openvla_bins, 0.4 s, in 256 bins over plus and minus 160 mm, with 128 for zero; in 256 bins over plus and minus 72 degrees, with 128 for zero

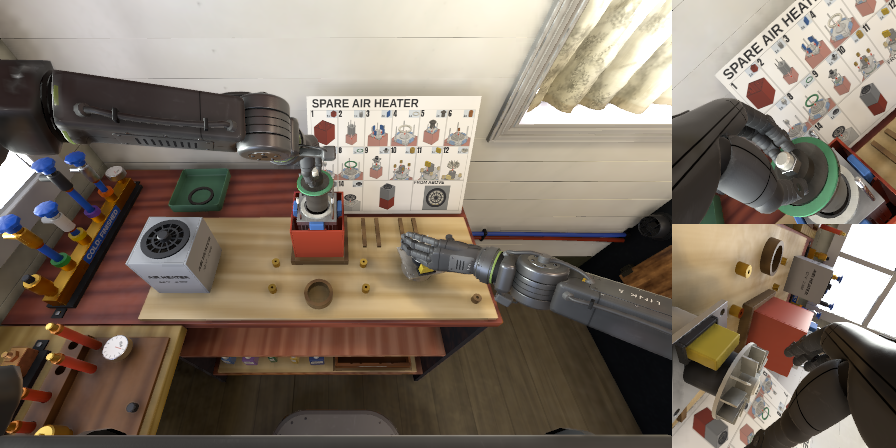R 191 38 603, -19 -45 87, -98 17 -13, 81, tips 13 -10 103, 18 89 104, 3 89 106, -10 90 102, -24 88 86. L -44 -93 561, 13 59 79, -14 80 -58, 22, tips 13 -23 104, 19 -59 105, 5 -57 105, -9 -36 47, -18 -35 43. Base. Head 0 53. Camera 1432, 0 -60 -80

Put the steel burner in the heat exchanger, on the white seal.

128 128 128 128 128 128 255 128 128 128 128 128 128 128 128 128 128 128 128 128 128 128 128 140 144 128 128 128 24 128 128 128 128 128 128 128 128 128 128 128 128 128 128 128 128 128 128 128 128
